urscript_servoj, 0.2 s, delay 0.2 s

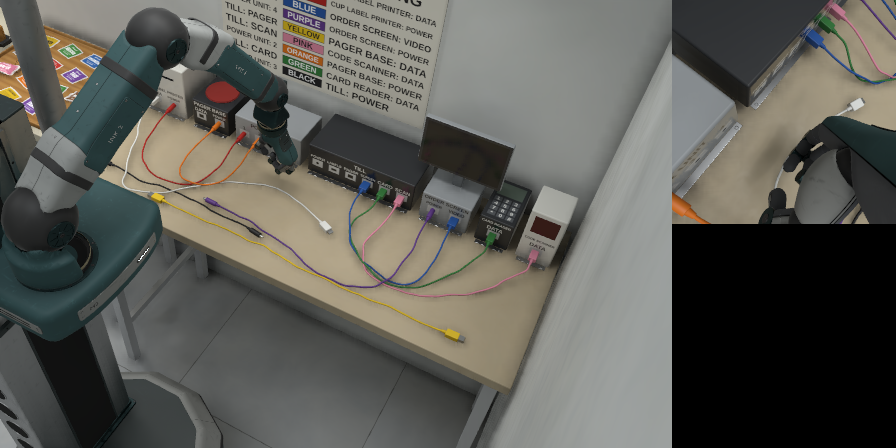R joints -77 47 93 36 83, 150 555 921, -58 12 -80, 81 -3 -59, 13, tips 17 27 106, 17 67 108, 7 43 74. Torso joints 711. Base. Camera 775 -483 2039, -26 62 -74, 89 45 6
servoj([-1.3465, 0.8171, 1.6172, 0.6261, 1.4417])
rq_move(222)
set_thumb([0.017, 0.027, 0.106])
set_index([0.017, 0.067, 0.108])
set_middle([0.007, 0.043, 0.074])
set_torso([0.711])
set_base([0.000, 0.000, 0.0000])

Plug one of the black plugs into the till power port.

servoj([-1.3398, 0.8102, 1.6332, 0.7163, 1.6530])
rq_move(221)
set_thumb([0.017, 0.028, 0.106])
set_middle([0.007, 0.044, 0.074])
set_base([0.000, 0.000, -0.0004])
